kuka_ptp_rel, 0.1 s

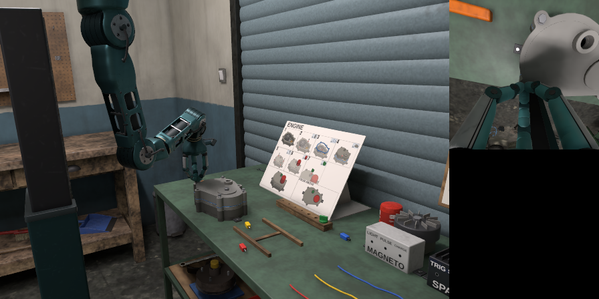R joints -26 2 109 28 -83 137, 371 197 108, -1 -1 -100, -30 -96 1, 0, tips 0 -8 152, 7 4 153, -5 3 150. Torso joints 832. Base. Camera -109 -996 520, 44 87 -24, 89 -46 -5

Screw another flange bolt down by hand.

PTP_REL {A1 -1.43, A2 -0.57, A3 1.05, A4 -5.20, A5 1.88, A6 8.39}
GRIP(26.5)
SET_thumb({thumb_x 0.0, thumb_y 4.8, thumb_z -3.7})
SET_index({index_x -5.6, index_y -3.1, index_z -6.6})
SET_middle({middle_x 5.0, middle_y -3.0, middle_z -5.7})
